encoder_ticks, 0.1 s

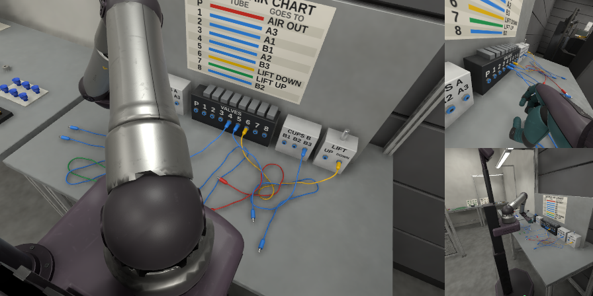R joints -39 75 26 73 110 -84 5, 474 313 956, 40 -9 -91, 9 -99 14, 14, tips 17 27 106, 17 67 108, 6 44 74, -10 40 66, -22 39 59. Torso joints 882. Base. Camera -36 -107 1584, 61 22 -76, 42 -91 7
1603,2901,2349,2879,3296,1089,2107,14,17,27,106,17,67,108,6,44,74,-10,40,66,-22,39,59,882,0,0,2048

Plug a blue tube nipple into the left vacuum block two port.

1568,2939,2373,2851,3282,1143,2148,13,17,27,106,17,67,108,6,43,74,-10,41,65,-21,39,58,882,0,0,2048
